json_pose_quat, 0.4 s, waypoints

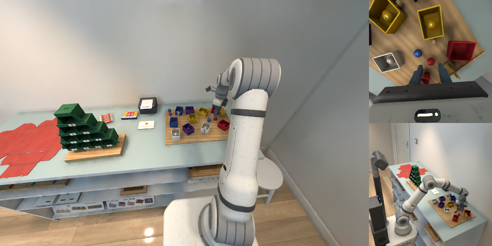R 614 -129 69, 0 1 -100, 79 -61 -1, 39. Base. Camera 5 142 584, 72 -7 -69, -9 -100 0
{"arm": {"position": [0.614, -0.129, 0.069], "rotation": [0.003, -0.898, -0.440, -0.001], "gripper": 0.039}, "base": [0.000, 0.000, 0.000]}

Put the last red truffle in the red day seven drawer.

{"arm": {"position": [0.615, -0.131, 0.030], "rotation": [0.004, -0.898, -0.440, 0.000]}}
